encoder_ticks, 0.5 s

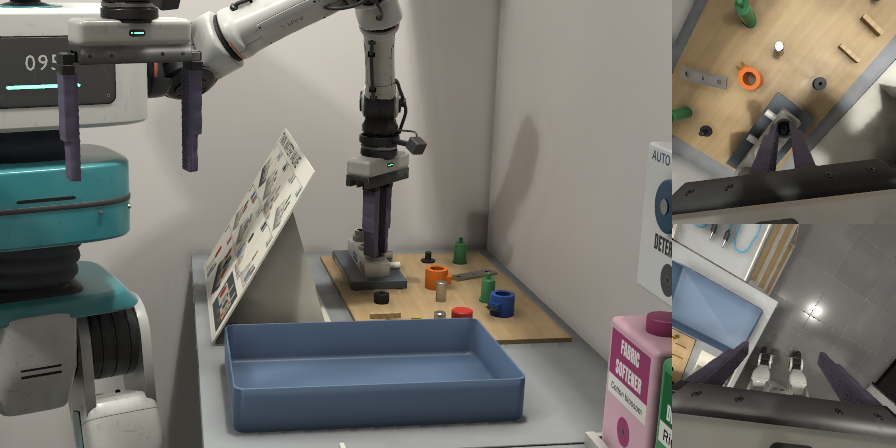R joints 116 6 -91 76 115 -97 72, 440 23 332, 0 0 -100, 0 -100 0, 128. L joints 131 42 102 115 72 42 60, 55 597 75, -1 0 -100, 42 -91 -1, 21. Torso joints 384. Base. Camera 1617 -382 566, -84 48 -24, 49 87 2
3368,2114,1009,2913,3357,940,2863,128,3540,2521,3205,3352,2868,2531,2730,21,384,0,0,2048

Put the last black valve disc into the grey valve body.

3368,2114,1009,2913,3357,941,2863,128,3543,2481,3162,3364,2842,2575,2749,28,384,0,0,2048
